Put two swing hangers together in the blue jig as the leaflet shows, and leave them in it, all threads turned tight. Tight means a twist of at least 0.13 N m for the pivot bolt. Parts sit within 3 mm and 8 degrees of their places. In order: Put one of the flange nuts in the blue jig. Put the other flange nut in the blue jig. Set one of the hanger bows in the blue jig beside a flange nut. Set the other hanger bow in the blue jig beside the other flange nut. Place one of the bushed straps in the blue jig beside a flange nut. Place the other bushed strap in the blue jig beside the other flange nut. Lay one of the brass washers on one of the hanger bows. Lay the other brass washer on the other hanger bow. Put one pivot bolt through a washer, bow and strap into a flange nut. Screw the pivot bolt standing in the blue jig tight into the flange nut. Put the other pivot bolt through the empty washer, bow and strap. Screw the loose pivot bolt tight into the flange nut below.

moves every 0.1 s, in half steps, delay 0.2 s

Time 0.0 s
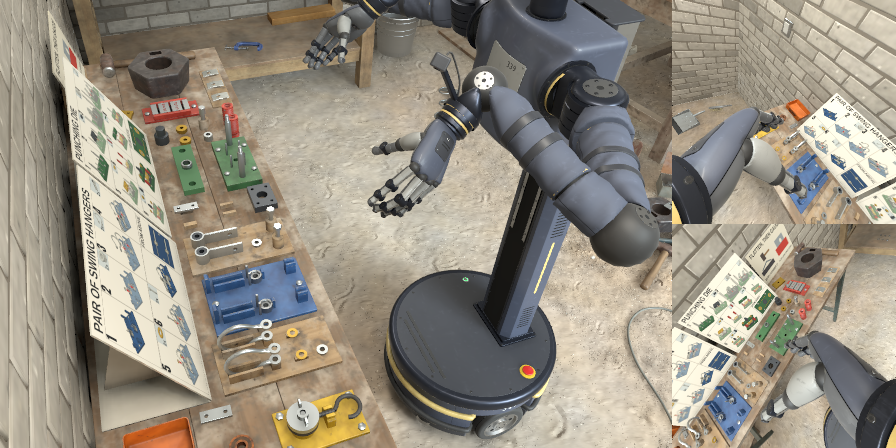C544 R496676564464560429438542567096t515488623i521606624m504606625r487607622l472604602e515671649 L519667453422560514506485599096t515512623i521394624m504394625r487393622l472396602e608663417

hold
Rm500498500
Ri498500500m500481499r500489501l500498501
Ri496500500m500456485r500458494l502476507
Ri495500500m502445462r502437467l506446496
Rm502460457r503450448l507439468
Ri498500500m502483470l505462455
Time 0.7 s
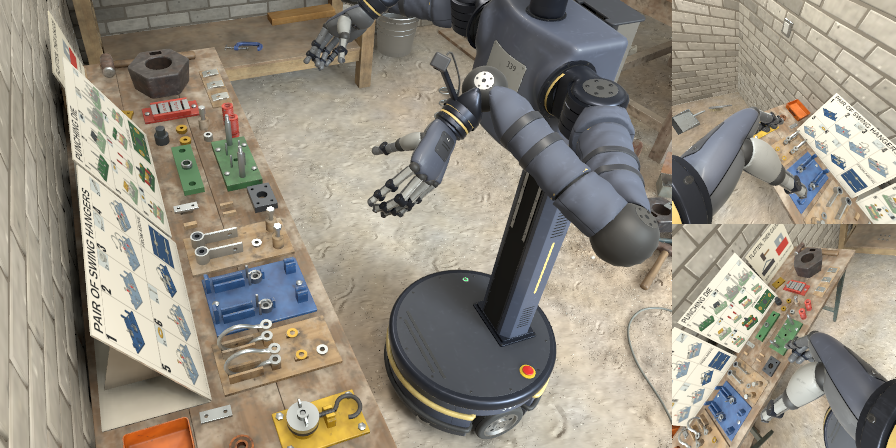C544 R496676564464560429438542567085t515488623i518605624m504571617r487576620l473588608e515671649 L519667453422560514506485599096t515512623i521394624m504394625r487393622l472396602e608663417

Rl501489465
Rm500499494l500500486
Rm500500495r500500498l501500496
Rr500501496l501501497 B504500502
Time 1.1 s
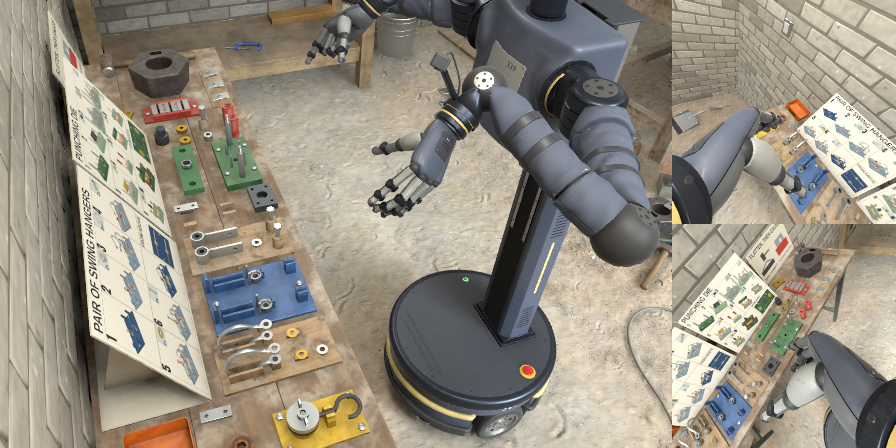C544 R496676564464560429438542567072t515488623i515605624m506543579r490539571l478538564e515671649 L519667453422560514506485599096t515512623i521394624m504394625r487393622l472396602e608663417

B514500509
Rr500501497l500501498 B528500518
B542501526
L488506491 B552501531
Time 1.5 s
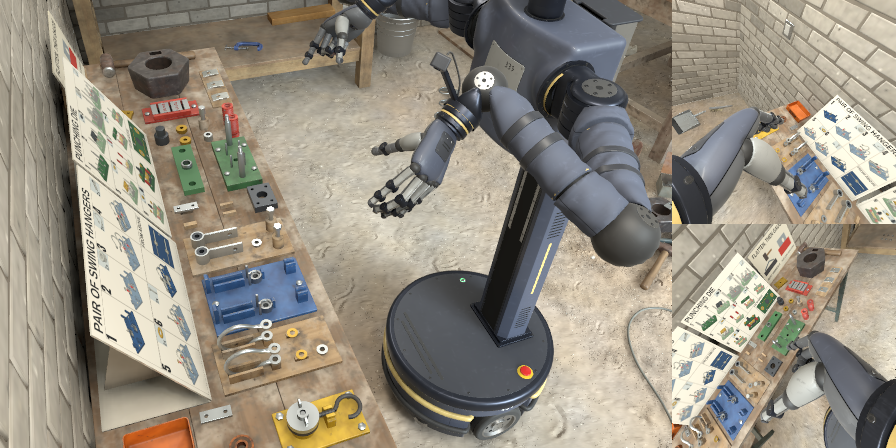C544 R494675561465560428437542565072t515488623i515606624m506544574r490540567l479539560e511671648 L518666451421560513505485599096t515512623i521394624m504394625r487393622l472396602e607663416

R491504492 B558502535
B561502537
B560502536
B555502532
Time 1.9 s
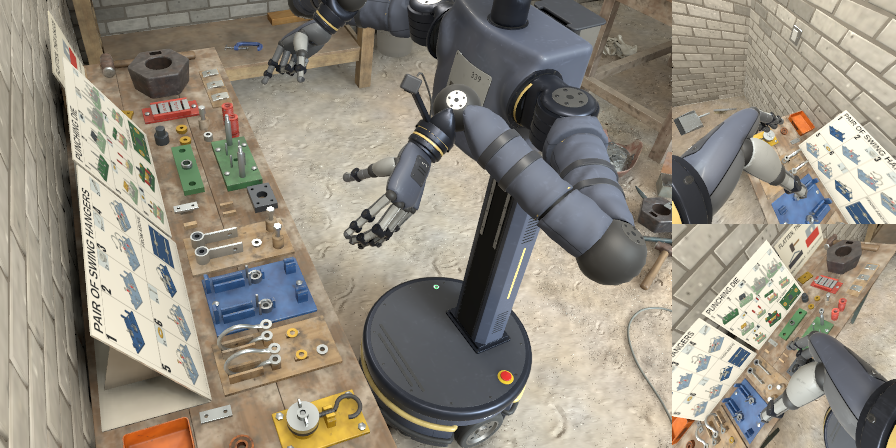C544 R472676539472560425431542559072t515488623i515606624m506544574r490540566l479539560e485671630 L507667432421561505495485599096t515512623i521394624m504394625r487393622l472396602e601663408

B547501528
B536501520
B522500513
R509496508 L508496507
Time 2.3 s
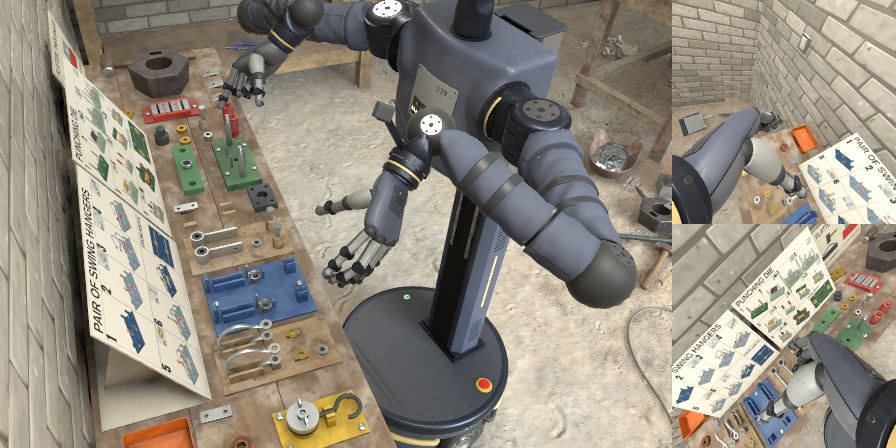C544 R453676517479560423426542553072t515488623i515606624m506544574r490540566l479539560e456671607 L497667414420561499486484598096t515512623i521394624m504394625r487393622l472396602e594663397

hold
R506496508
hold
hold
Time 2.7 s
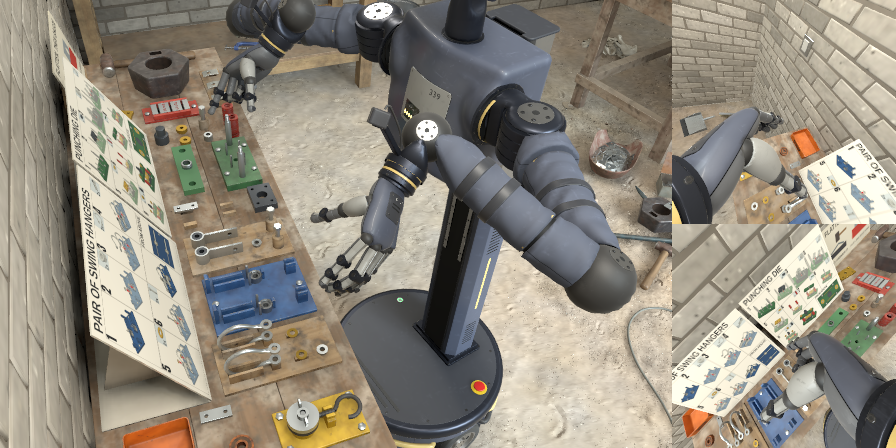C544 R451675514480560422425542552072t515488623i515606624m506544574r490540566l479539560e450671602 L497667411420560497485485598096t515512623i521394624m504394625r487393622l472396602e592663395

hold
hold
hold
L502498503
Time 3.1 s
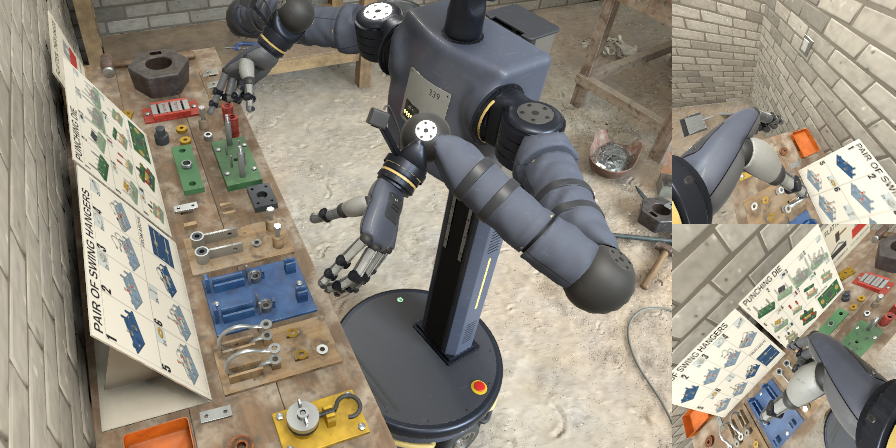C544 R451676514480560423425542552072t515488623i515606624m506544574r490540566l479539560e450671602 L497667411420561497485485598096t515512623i521394624m504394625r487393622l472396602e592663395

hold
R498502497498500497500t500505501i500495501 L505506494500498500500
R499506488496500488500t500512501i500489501e500494510 L526518478500494500500
R498510481491498479500t500512501i500488501e504492512 L548530461500490500500
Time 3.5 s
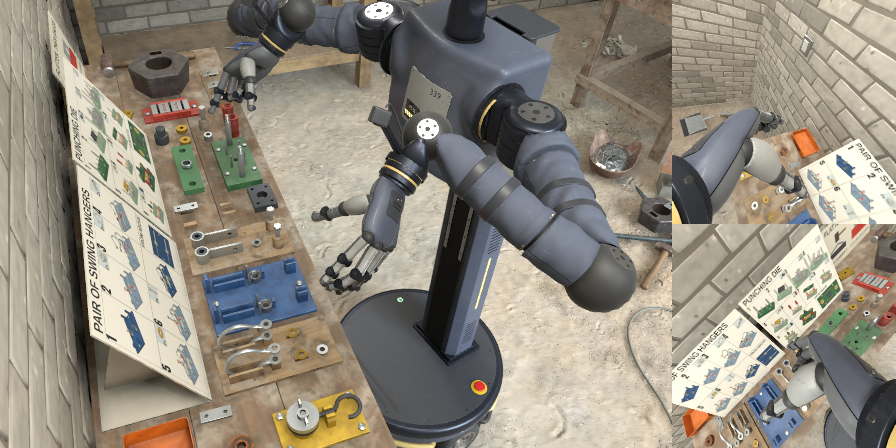C544 R451676514480560422425542551072t515488623i515605624m506544574r490540566l479539560e450671602 L497667411420560497485485598096t515512623i521394624m504394625r487393622l472396602e592663395

R499510476486498473500t500511498i500486493e505502514 L567540449500486500500
R499512473484500467500t500510493i500487487 L575546443500484500500
R501514472483500465500t500513485i500488484 L575548440500482500500
R502516473483498465500t501511485i501490489 L574548438500482500500
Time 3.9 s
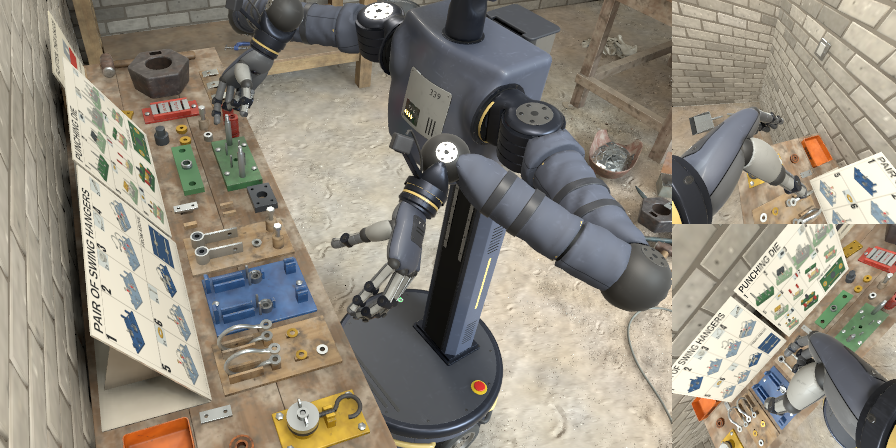C544 R451678509491556418433558547047t515503623i515586622m506544574r490540566l479539560e451671604 L508674402421560490476485596096t515512623i521394624m504394625r487393622l472396602e606665397

R505512476484498467500t501511489i501490495 L574548438500482500500
R509510478484500467500t500503497i500501500 L573546441500484500500
R512510476483500468500t500509497i501493497m500500498r500500498l500500499 L569544445500484500500
R513510477483500468500t500504499i500497499m501500500r499500500l500501500e506532498 L564540448500484500500
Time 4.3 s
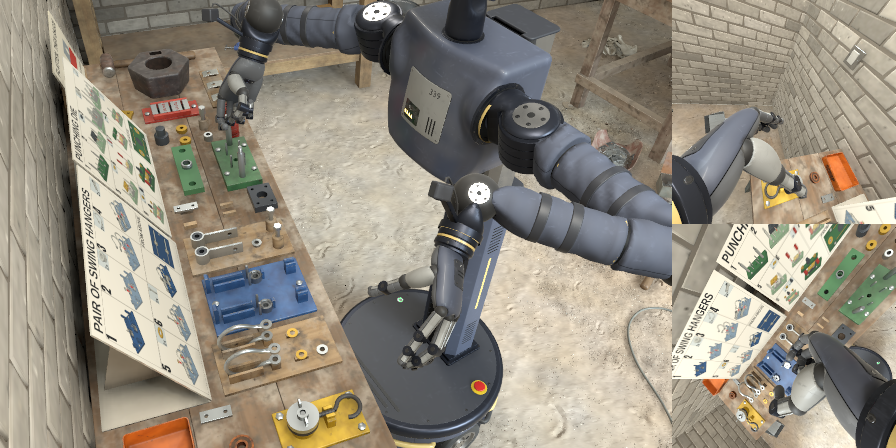C544 R452680503504546411451578538025t516518607i517573608m506544574r490540566l479539560e452675604 L524685388423560480464485592096t515512623i521394624m504394625r487393622l472396602e627662405

R513508480483500465500m500500501l500500501 L556536455500486500500
R514506479485500464500t501501500i500500501m500500501r500500501l500500501 L548530461499488498500
R515504481484502467500t500499500 L541526468500490497500
R518504481484502467500t500506498i501491497m500500498r500500498l500500498 L532520476502492499500
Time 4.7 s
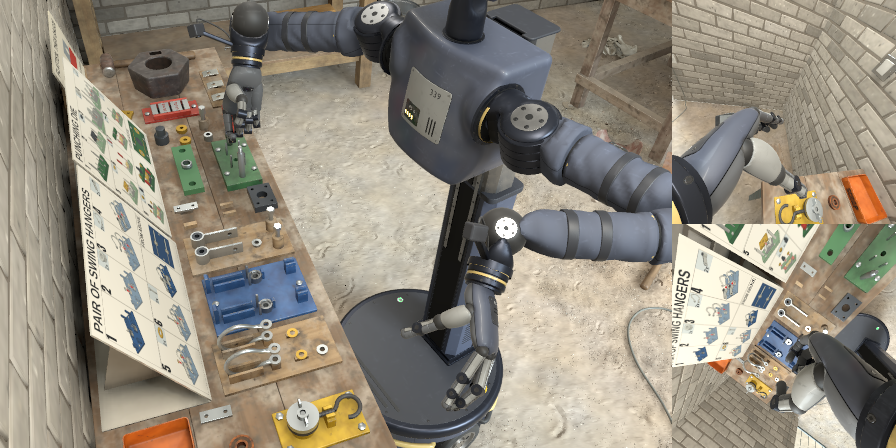C544 R455681498514532406473592528019t516523606i517570607m506544574r490540566l479539560e453681604 L537693377425560472455485588096t515512623i521394624m504394625r487393622l472396602e640657414

R519502483484502467500t500501500i500499500m500500499r500499500l501500500 L517510487
R519500483484502467500i499502501m500500501r500500501
R518500484486502465500i499505502m500500501r500500501l500500501
R516500485486502465500 L498500501
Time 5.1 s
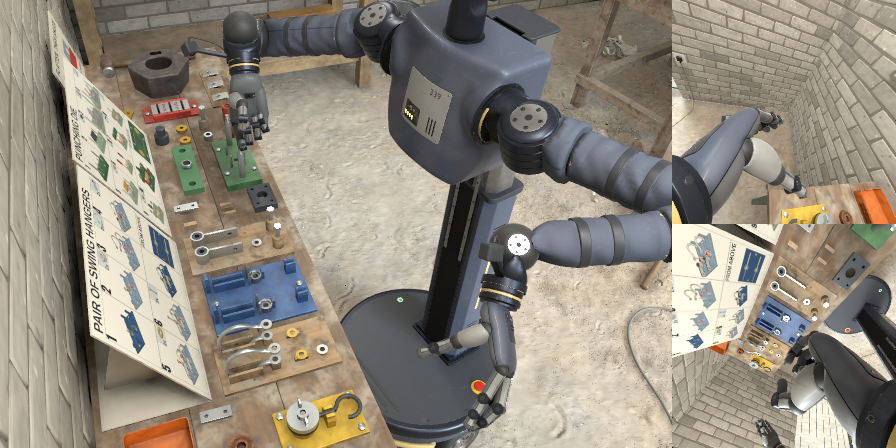C544 R459681494518517403497599516014t517526606i517567606m506543573r490540566l479539559e454686605 L542696372427560469451484586096t515512623i521394624m504394625r487393622l472396602e643655417

R517498487486504465500
R520496487486504465500
R520496487488504464500
R517496487488506464500
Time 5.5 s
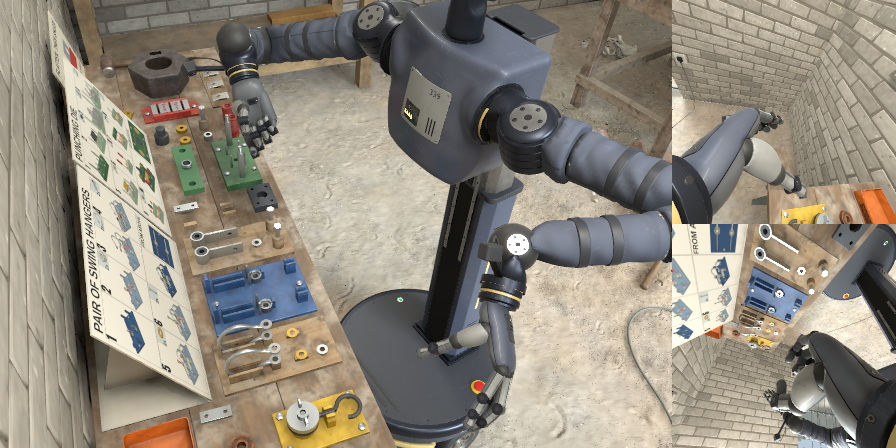C544 R463680491518502402523597506018t517524606i517570608m506544574r490540566l478539560e456691605 L542697372427561469451484586096t515512623i521394624m504394625r487393622l472396602e643655417

R516496488488506464500
R514496489489506466500
R513496490490508465500
R513494490490508465500
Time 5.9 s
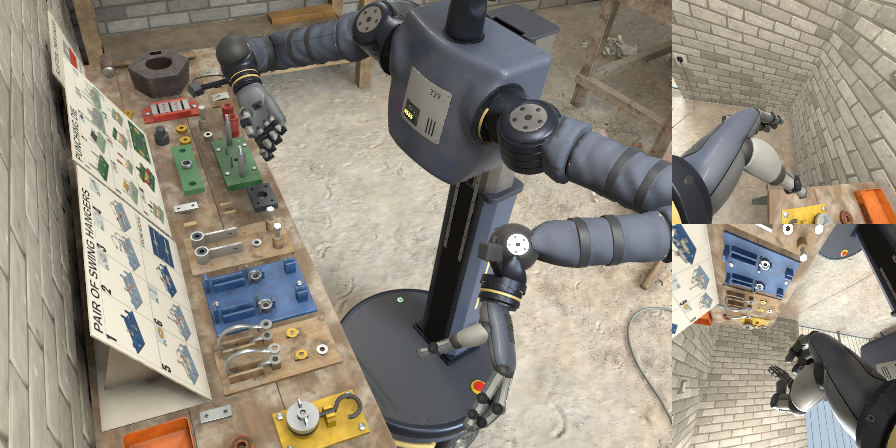C544 R467679488513488401548588496018t517524606i517570608m506544574r490540566l478539560e459696605 L542697372427561469451484586096t515512623i521394624m504394625r487393622l472396602e643655417

R513496490490508465500
R510496490492508466500
R507498492493510465500
R504498492495510464500
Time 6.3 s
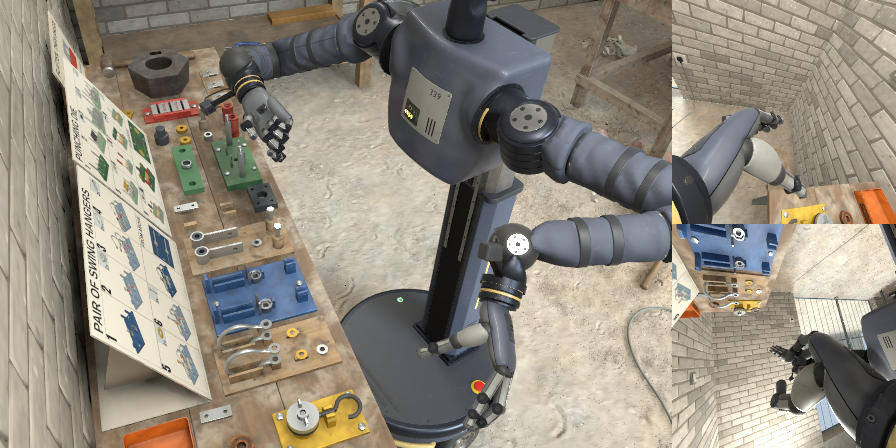C544 R469678485502479402568572486018t517524606i517570608m506544574r490540566l478539560e462702606 L542697372427561469451484586096t515512623i521394624m504394625r487393622l472396602e643655417

R504500492495510464500
R504500492496510465500
R502502493496512465500
R501504494498512464500
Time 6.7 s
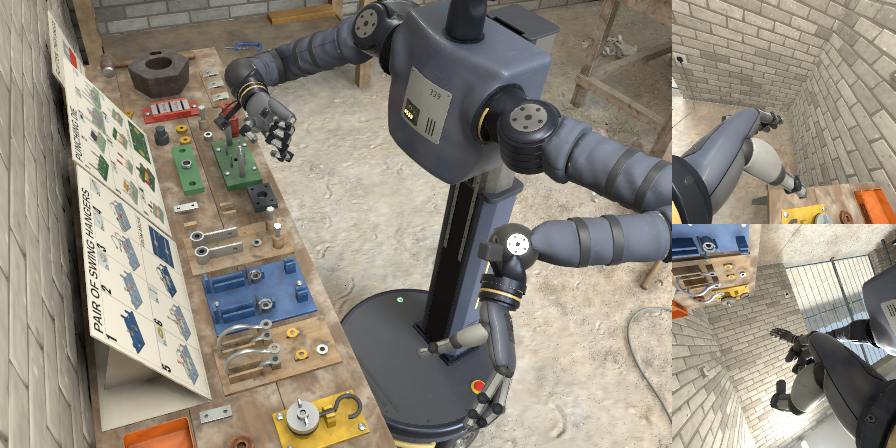C544 R469677484489477403584550478018t517524606i517570608m506544574r490540566l478539560e465706606 L542697373427561469451485586096t515512623i521394624m504394625r487393622l472396602e643655417

R498506494499512466500
R497508492502514466500
R498512494502514466500
R496514495502514466500
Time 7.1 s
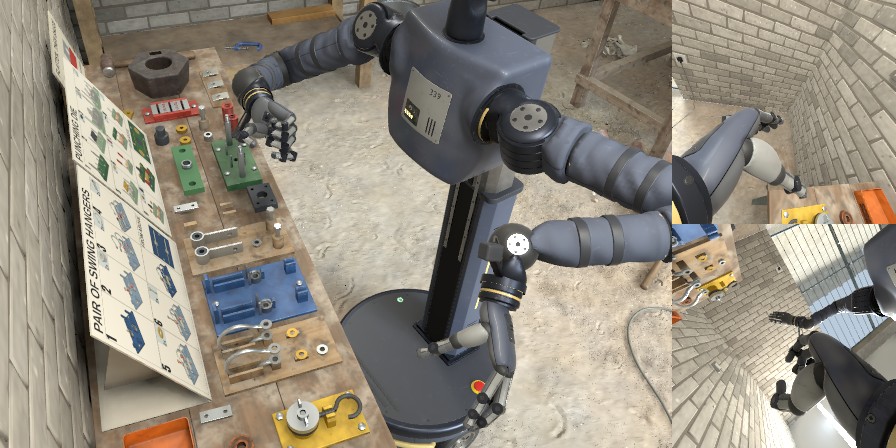C544 R468678482474480406591527469018t517524606i517570608m506544574r490540566l478539560e467708607 L542697373427561469451485586096t515512623i521394624m504394625r487393622l472396602e643655417

R496516495503514465500
R495516496504514466500
R494520495506514465500
R492524496507514467500
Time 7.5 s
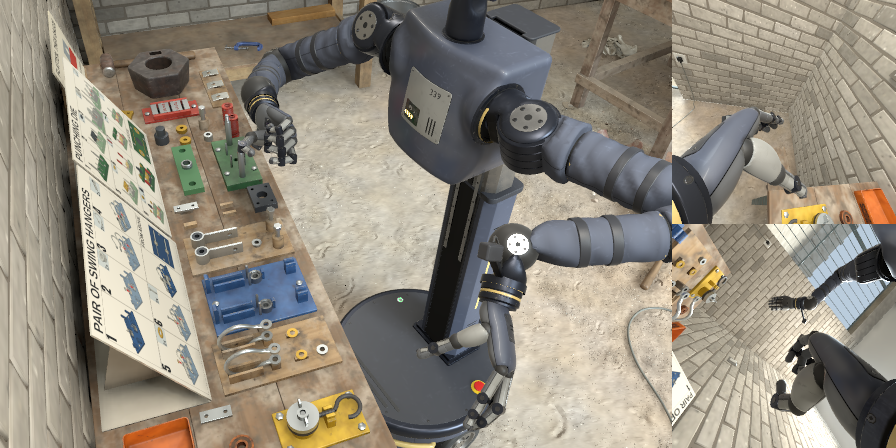C544 R467682481460491409591504460018t517524606i517570608m506544574r490540566l478539560e467707609 L542697372427561469451485586096t515512623i521394624m504394625r487393622l472396602e643655417

R495526496510514467500e496490505
R496526498510514467500 Le503508500
R496528498510516467500
R494532499513516467500
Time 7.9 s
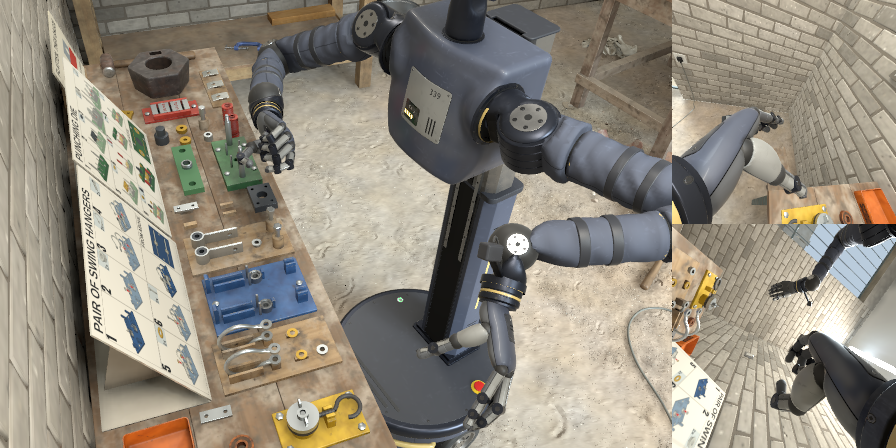C544 R465688480451507413585484450018t517524606i517570608m506544574r490540566l478539560e466703611 L542697372427561469451485586096t515512623i521394624m504394625r487393622l472396602e643655417

R493534500514516466500
R494532502512514470500
R497520502508508484500
hold
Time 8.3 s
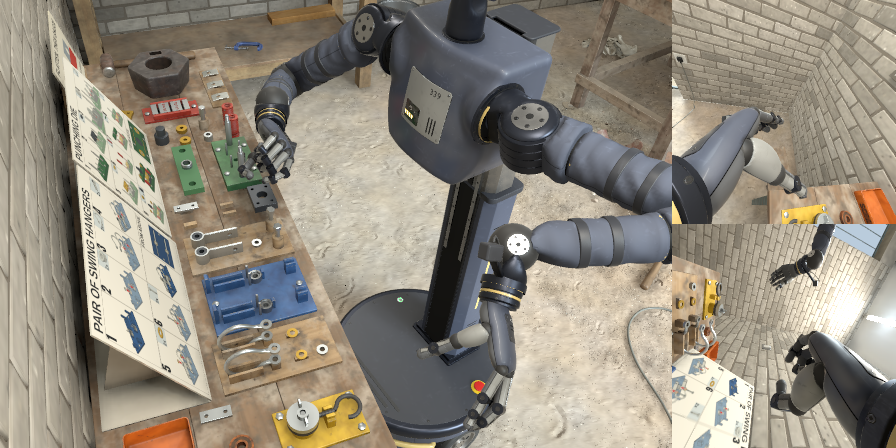C544 R464695480445527421573470439018t517524606i517570608m506544574r490540566l478539560e473716607 L542697372427561469451485586096t515512623i521394624m504394625r487393622l472396602e643656417

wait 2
R502498499
R504496499497500500500
R508492497496496498500
R514490495495494496500
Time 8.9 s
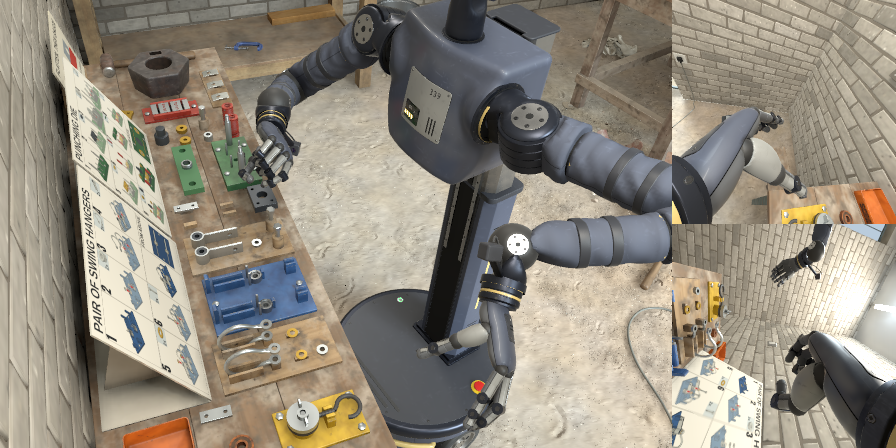C544 R463697481445531423571468437018t517524606i517570608m506544574r490540566l478539560e476719605 L542697373427561469451485586096t515512623i521394624m504394625r487393622l472396602e643656417

R516486495492492496500
R521480494489488496500
R522474493487488493500
R524472492485488491500
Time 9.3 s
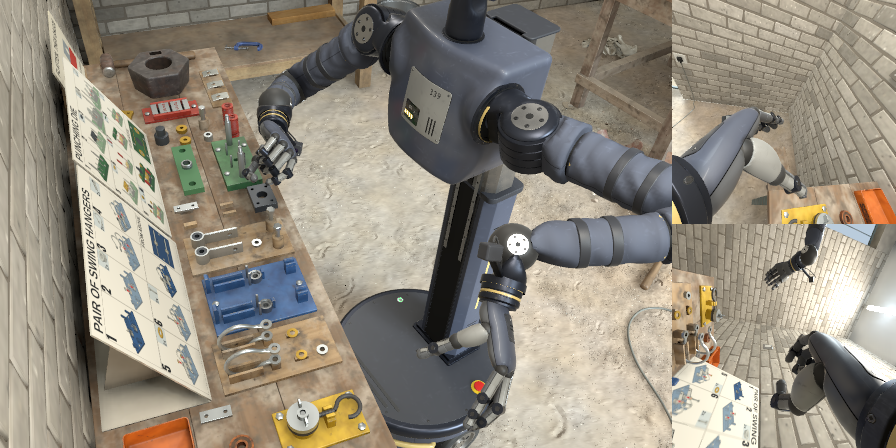C544 R466695480448529419572464441018t517524606i517570608m506544574r490540566l478539560e475719605 L542697372427561469451485586096t515512623i521394624m504394625r487393622l472396602e643656417

R524466492483488491500e491494495
R521462494480488487500e491492495
R519458495479488486500
R512456496478492484500e486490495
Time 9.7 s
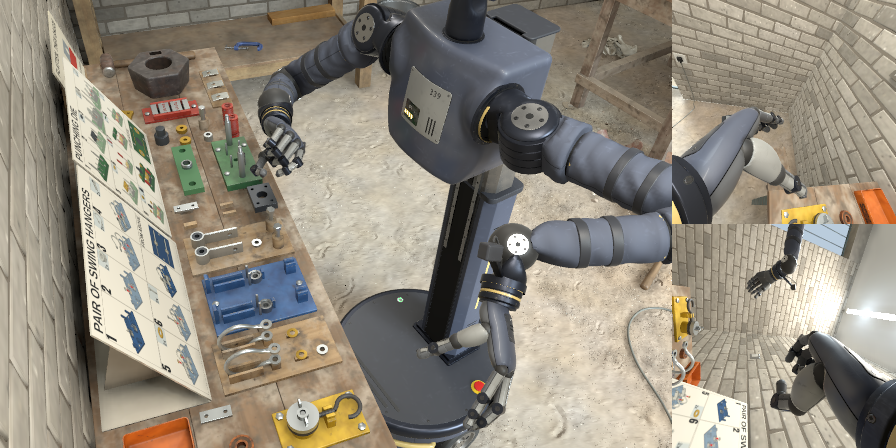C544 R471688478457522412575454452018t517524606i517570608m506544574r490540566l478539560e473717604 L542697372427561469451485586096t515512623i521394624m504394625r487393622l472396602e643656417

R505456496478494481500e488490494
R498456497479498479500e487490493
R489460496482502476500e487488493
R481464495483506475500e487488493
